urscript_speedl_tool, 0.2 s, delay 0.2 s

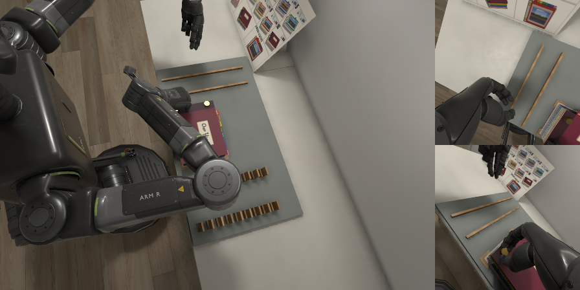R -74 708 373, -1 100 0, 81 0 59, 11, tips 15 31 124, 24 57 126, 6 57 125, -10 43 56, -22 42 51. L -27 645 592, -15 67 -72, -16 -74 -66, 15, tips 15 -32 125, 24 -62 126, 6 -62 126, -10 -41 66, -21 -40 59. Base. Camera 1592, 9 94 32, 100 -9 0

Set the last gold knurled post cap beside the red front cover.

speedl(in_tool([-0.005, -0.002, -0.001, 0.01, 0.01, 1.81]), a=5) # right
rq_move(255) # right
set_thumb([0.000, 0.000, 0.000]) # right
set_index([0.000, 0.000, 0.000]) # right
set_middle([0.000, 0.000, 0.000]) # right
set_ring([0.000, 0.000, 0.000]) # right
set_little([0.000, 0.000, 0.000]) # right
speedl(in_tool([0.000, 0.000, 0.000, 0.00, 0.00, 0.00]), a=5) # left
rq_move(217) # left
set_thumb([0.000, 0.000, 0.000]) # left
set_index([0.000, 0.000, 0.000]) # left
set_middle([0.000, 0.000, 0.000]) # left
set_ring([0.000, 0.000, 0.000]) # left
set_little([0.000, 0.000, 0.000]) # left
set_base([0.000, 0.000, 0.00])
